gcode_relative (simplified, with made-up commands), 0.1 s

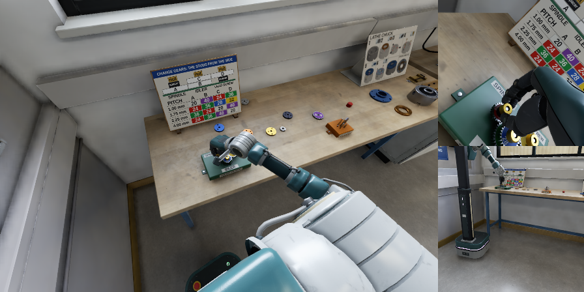R 492 -250 933, 8 3 -100, 98 18 8, 12, tips 13 27 124, 24 55 125, 7 55 126, -10 40 63, -21 39 57. Base. Head -30 54. Camera 116 -43 1597, 51 -29 -81, -50 -87 0

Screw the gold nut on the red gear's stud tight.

G91 G1 X0.1 Y0.0 Z0.7 A-0.2 B-0.2 C-11.0 S0.3
M100 (thumb) 0.5 0.9 -0.2
M100 (middle) -0.5 -1.6 -0.6
M100 (little) 0.7 0.5 -1.6
